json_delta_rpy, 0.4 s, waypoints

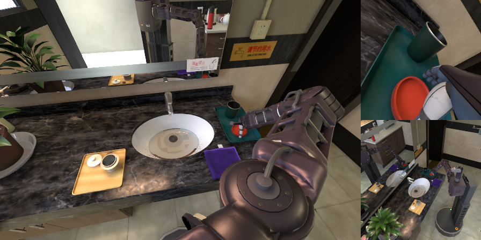R 240 -662 18, -4 -4 -100, 49 -87 1, 81, tips 12 -17 100, 18 96 100, 3 96 102, -11 96 99, -24 94 82. Base. Head -44 46. Camera 108 -61 638, 49 -48 -72, -70 -71 0

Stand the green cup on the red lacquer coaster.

{"arm": {"position": {"x": 12.0, "y": -7.9, "z": 82.5}, "rotation": {"roll": -2.1, "pitch": -0.8, "yaw": 1.9}, "thumb": {"thumb_x": 0.4, "thumb_y": -0.3, "thumb_z": -0.9}, "index": {"index_x": 0.0, "index_y": -0.1, "index_z": 0.1}, "middle": {"middle_x": 0.0, "middle_y": 0.0, "middle_z": 0.1}, "ring": {"ring_x": 0.1, "ring_y": 0.2, "ring_z": -0.1}, "little": {"little_x": 0.0, "little_y": 0.1, "little_z": 0.0}}, "base": {"forward": 0.1, "left": 0.0, "turn_left": 0.0}, "head": {"pan": 0.1, "tilt": 0.0}}
